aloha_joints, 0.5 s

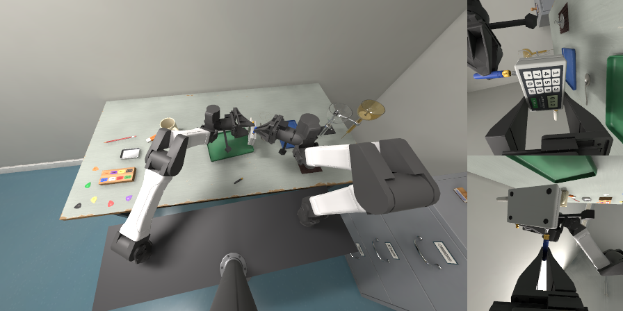R joints -2 -7 156 -52 40 -7, 410 -183 217, 66 75 -8, -75 66 -3, 8. L joints 34 66 69 -35 36 77, 475 -180 147, 2 -99 -10, 9 10 -99, 65. Camera 19 -12 729, 49 -9 -87, -18 -98 0
[0.599, 1.145, 1.204, -0.612, 0.631, 1.340, 0.86, -0.032, -0.123, 2.721, -0.906, 0.692, -0.121, 0.11]

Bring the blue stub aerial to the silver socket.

[0.599, 1.145, 1.204, -0.612, 0.631, 1.340, 0.73, -0.029, -0.120, 2.724, -0.902, 0.705, -0.124, 0.00]
